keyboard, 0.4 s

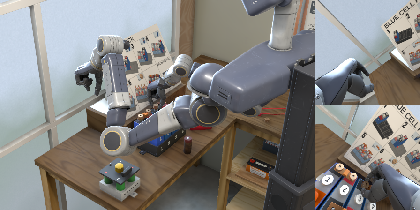R 4 940 1537, 0 100 0, -80 0 60, 13, tips 16 27 124, 17 65 125, 7 45 69, -10 42 61, -22 40 56. L -223 761 1343, 0 100 0, 78 0 -62, 14, tips 15 -26 125, 15 -67 125, 6 -44 74, -10 -40 66, -22 -39 59. Base. Camera 1085, 1 52 85, 100 -1 0

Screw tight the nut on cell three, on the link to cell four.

R> x13 thumb -7 11 0 index 7 -11 0
